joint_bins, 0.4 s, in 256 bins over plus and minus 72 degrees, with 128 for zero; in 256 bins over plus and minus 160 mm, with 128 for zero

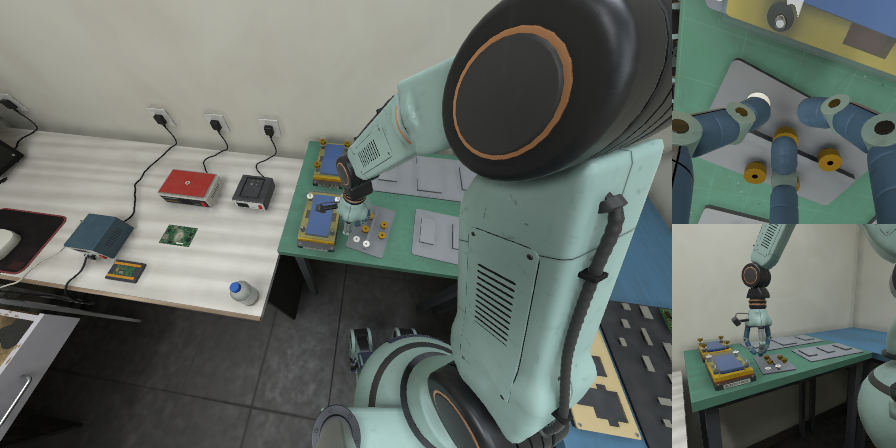R joints -22 23 118 -6 31 47, 378 161 893, 1 0 -100, 94 -34 1, 21, tips 0 -19 147, 16 9 147, -16 10 147. Torso joints 271. Base. Camera 38 209 1503, 49 0 -87, -1 -100 0

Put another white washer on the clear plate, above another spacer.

131 129 136 128 119 122 38 128 128 128 128 128 128 128 128 128 128 128 128 128
